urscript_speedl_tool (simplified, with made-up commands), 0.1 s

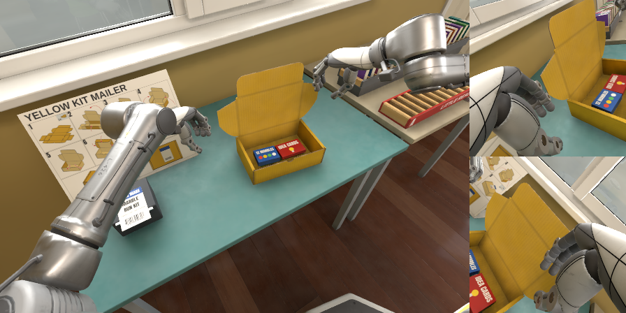R 229 408 594, -16 97 19, -74 -25 63, 32, tips 15 26 133, 25 74 134, 7 75 135, -11 77 132. L -122 475 488, 34 94 6, -24 15 -96, 39, tips 14 -23 135, 25 -79 135, 7 -78 135, -11 -79 132. Base. Camera 649, -5 75 66, 100 7 0

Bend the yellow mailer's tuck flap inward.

right: speedl(in_tool([0.121, 0.110, -0.082, -0.24, -0.19, 0.61]), a=5)
right: rq_move(183)
right: set_thumb([0.006, 0.060, -0.010])
right: set_index([-0.003, -0.028, 0.000])
right: set_middle([-0.003, -0.020, -0.008])
right: set_ring([0.000, 0.000, 0.000])
left: speedl(in_tool([-0.001, -0.040, -0.024, 0.27, 0.29, -0.54]), a=5)
left: rq_move(158)
left: set_thumb([0.000, 0.000, 0.000])
left: set_index([0.000, 0.000, 0.000])
left: set_middle([0.000, 0.000, 0.000])
left: set_ring([0.000, 0.000, 0.000])
set_base([0.000, 0.000, 0.00])
